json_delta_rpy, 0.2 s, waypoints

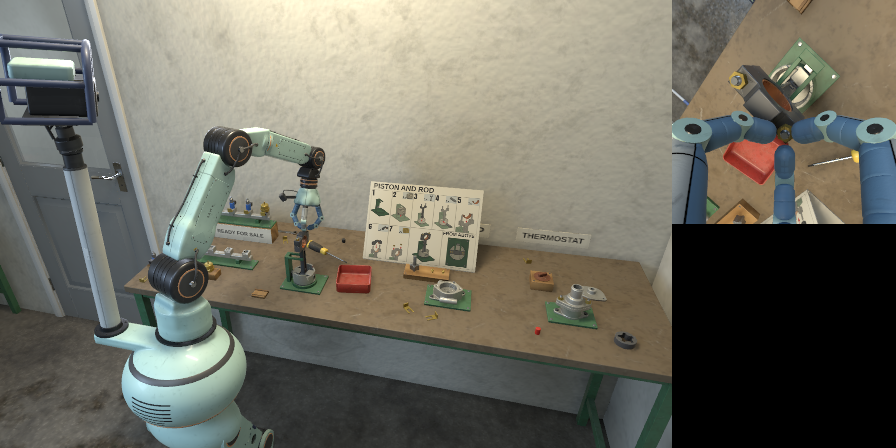R 421 -205 206, -30 4 -95, 94 18 -28, 16, tips 0 -16 133, 14 8 133, -13 8 132. Base. Camera -882 -703 996, 84 25 -49, 27 -96 -3

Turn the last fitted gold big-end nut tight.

{"arm": {"position": {"x": 0.2, "y": 0.1, "z": 0.0}, "rotation": {"roll": 6.9, "pitch": -2.5, "yaw": 24.4}, "thumb": {"thumb_x": 0.0, "thumb_y": 0.1, "thumb_z": 0.0}, "index": {"index_x": 0.0, "index_y": -0.1, "index_z": -0.1}, "middle": {"middle_x": 0.5, "middle_y": 0.8, "middle_z": -0.5}}, "base": {"forward": 0.1, "left": 0.0, "turn_left": 0.0}}
